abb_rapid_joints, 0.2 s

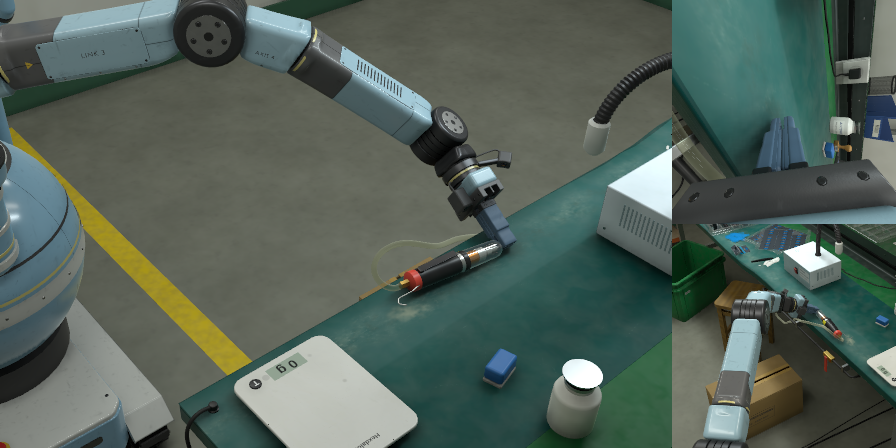R joints -52 73 -1 52 102 -48 21, 897 669 779, 86 -8 -50, 50 -5 87, 4. Camera 1594 -306 1689, -61 52 -60, 64 77 1
MoveAbsJ [-52.0,72.8,-1.0,51.8,102.0,-47.6,21.2], vmax, fine, tool0;
g_MoveTo 3.8;

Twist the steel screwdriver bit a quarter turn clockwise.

MoveAbsJ [-51.8,72.6,-0.5,51.6,102.5,-48.0,20.4], vmax, fine, tool0;
g_MoveTo 17.8;
